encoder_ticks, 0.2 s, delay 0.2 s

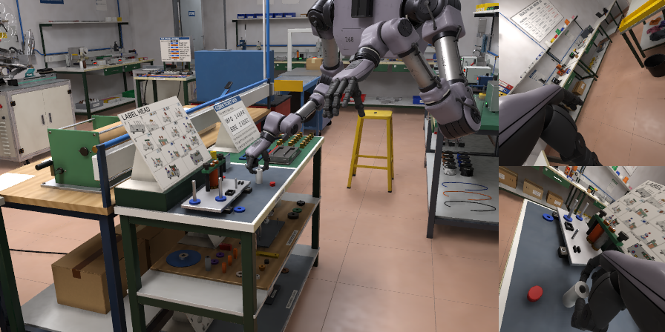R joints -39 19 105 4 -29 22, 247 -370 840, 1 3 -100, 99 -13 0, 12, tips 15 26 108, 22 63 110, 5 44 68, -11 40 60, -27 37 55. L joints 14 27 138 -160 104 -172, 438 231 1196, 13 16 -98, -99 11 -12, 96, tips 15 12 123, 26 -105 124, 5 -106 125, -16 -106 122, -40 -102 103. Torso joints 627. Base. Camera 1345 1000 1424, -58 -76 -30, -79 62 -2
1609,2263,3241,2092,1714,2297,12,15,26,108,22,63,110,5,44,68,-11,40,60,-27,37,55,2206,2351,3615,224,3233,97,96,15,12,123,26,-105,124,5,-106,125,-16,-106,122,-40,-102,103,627,0,0,2048

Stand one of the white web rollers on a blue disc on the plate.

1595,2280,3319,2085,1650,2323,0,17,34,105,21,54,106,5,44,64,-11,41,57,-27,38,52,2207,2352,3614,225,3233,97,96,15,12,123,26,-105,124,5,-106,125,-16,-106,122,-40,-102,103,627,0,0,2048
